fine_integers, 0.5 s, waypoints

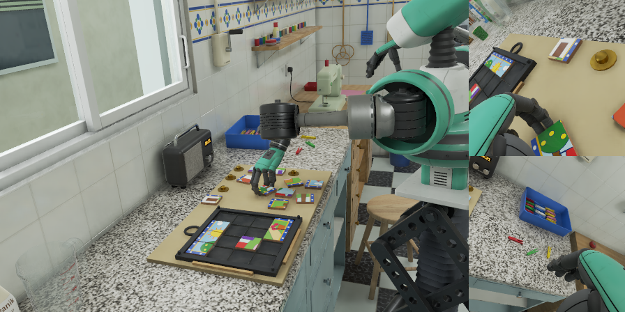R 295 -280 332, 0 -1 -100, 100 0 0, 96, tips 15 -12 123, 21 106 124, 4 106 125, -13 107 122, -28 104 102. L 487 178 28, 0 0 -100, -7 -100 0, 52, tips 15 -14 124, 24 -81 125, 6 -81 125, -9 -40 64, -21 -39 57. Base. Camera -341 1153 638, 66 -67 -36, -73 -68 -8
29548,-28033,33176,22199,22193,-75,9600,1494,-1205,12306,2111,10566,12423,395,10634,12532,-1255,10670,12162,-2815,10437,10222,48669,17763,2770,-31375,1092,35,5167,1521,-1404,12411,2360,-8086,12509,649,-8058,12512,-940,-3992,6351,-2111,-3877,5721,0,0,0

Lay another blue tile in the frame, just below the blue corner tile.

29538,-28020,33197,22197,22191,-74,9600,1492,-1200,12307,2112,10562,12425,393,10631,12533,-1256,10666,12164,-2815,10434,10224,46650,23053,6999,-30916,3668,31,3632,1573,-2042,12355,2388,-7772,12521,648,-7562,12512,-979,-3997,5871,-2011,-3977,5421,12,-2,-4
